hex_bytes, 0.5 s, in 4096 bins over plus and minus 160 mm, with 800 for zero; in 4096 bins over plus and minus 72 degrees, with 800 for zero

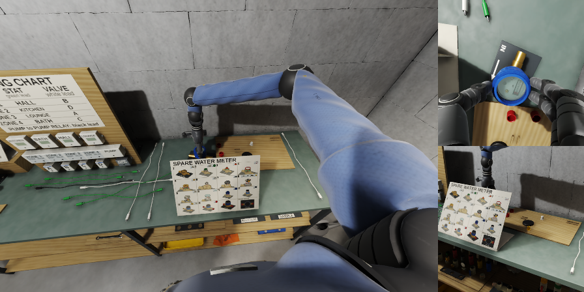R -122 728 664, -1 100 1, -16 -1 99, 72, tips 0 -48 177, 15 46 178, -15 47 178. Base. Head -16 46. Camera 831, 0 72 69, 100 0 0

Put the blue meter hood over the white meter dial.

80180280480C7F9836A058007C081380082C80180083D805800800800800800
